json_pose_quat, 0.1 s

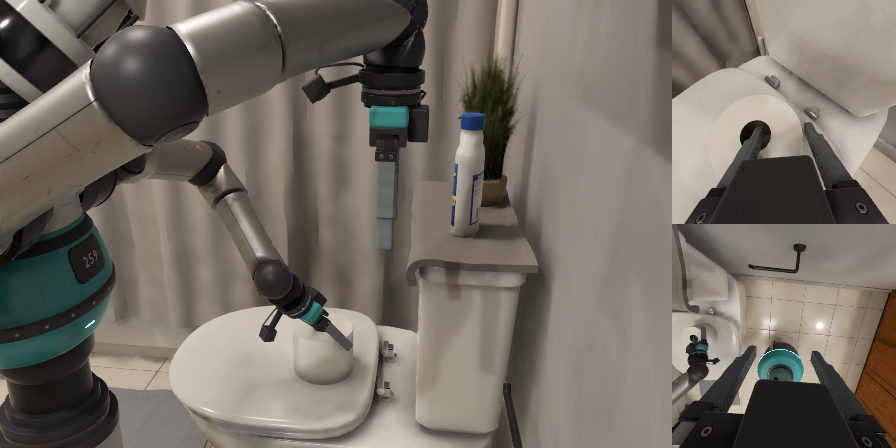R 447 14 500, 0 0 -100, 0 -100 0, 80. L 329 436 91, 43 48 -77, 74 -67 0, 59. Camera 478 -643 742, -13 93 -35, 99 14 0
{"right": {"position": [0.447, 0.014, 0.500], "rotation": [0.000, -1.000, 0.000, 0.000], "gripper": 0.080}, "left": {"position": [0.329, 0.436, 0.091], "rotation": [0.139, -0.860, -0.381, -0.310], "gripper": 0.059}}

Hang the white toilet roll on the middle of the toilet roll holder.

{"left": {"gripper": 0.055}}
